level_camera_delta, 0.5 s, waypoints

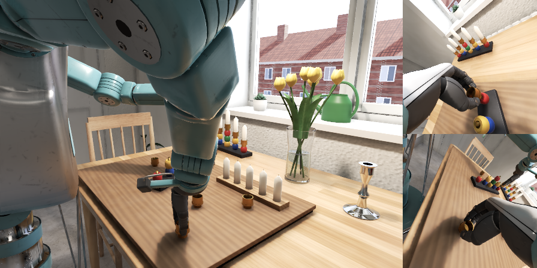R -42 320 508, 0 100 -1, -16 1 99, 20, tips 15 29 124, 24 64 125, 6 65 125. L -7 260 959, 0 100 0, -21 0 -98, 23, tips 15 -26 124, 24 -64 125, 6 -65 125. Base. Camera 374, 0 23 97, 100 0 0

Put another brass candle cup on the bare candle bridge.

R472467574500465500486t501505499i500496499m501495498 L500499500500500500484t501490498i499506498m500504499 B500500500
